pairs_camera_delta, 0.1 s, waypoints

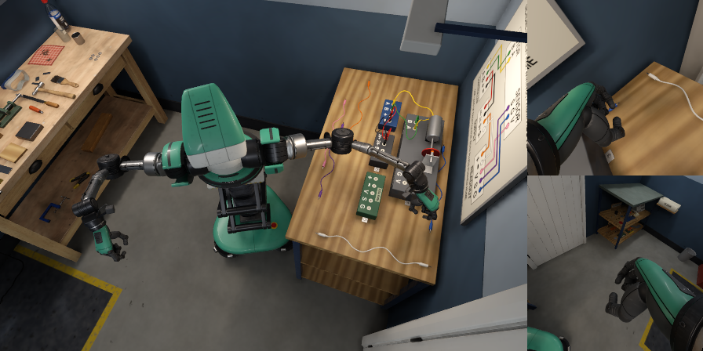R -522 280 1202, 45 41 79, 1 88 -47, 10, tips 18 29 107, 17 65 108, 6 44 74, -10 40 66, -22 39 59. L 629 162 1272, -2 62 78, -82 -46 35, 9, tips 18 -29 106, 18 -64 108, 7 -43 74, -10 -40 66, -21 -39 59. Base. Camera 1347, -11 -49 -86

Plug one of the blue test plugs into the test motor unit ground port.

R: position x=+0 y=+0 z=+0 rotation rx=-0.1 ry=+0.0 rz=+0.2 grip=+1 thumb thumb_x=+0 thumb_y=+0 thumb_z=+1 index index_x=+0 index_y=+0 index_z=+0 middle middle_x=+0 middle_y=+0 middle_z=+0 ring ring_x=+0 ring_y=+0 ring_z=-1 little little_x=+1 little_y=+0 little_z=+0 | L: position x=+58 y=-16 z=+23 rotation rx=-7.3 ry=-7.9 rz=-6.1 grip=+1 thumb thumb_x=+0 thumb_y=+0 thumb_z=+0 middle middle_x=+0 middle_y=+0 middle_z=+0 ring ring_x=+0 ring_y=+0 ring_z=+0 little little_x=+1 little_y=+0 little_z=+0 | base forward=+0 left=+0 turn_left=+0.0
